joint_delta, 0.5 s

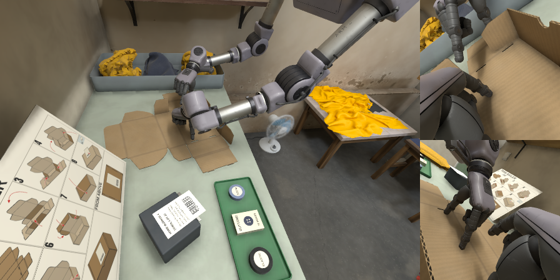R joints 1 10 77 -108 50 99, 494 -134 62, 27 30 -91, 60 69 40, 73, tips 15 -14 123, 26 105 124, 5 44 74, -11 40 66, -27 37 60. L joints 26 -6 48 -146 69 90, 522 3 13, 2 -1 -100, -15 99 -2, 71, tips 16 13 123, 26 -103 125, 5 -44 74, -11 -40 66, -27 -38 60. Torso joints 531. Base. Camera 669 618 566, -28 -66 -70, -94 33 7

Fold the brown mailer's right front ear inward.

R548470421548675341497t500503501i500500500m500500500r500499500l500500500 L488501489496491488484t503490503i499512502m500500500r500500500l500500501 T499 B500500500
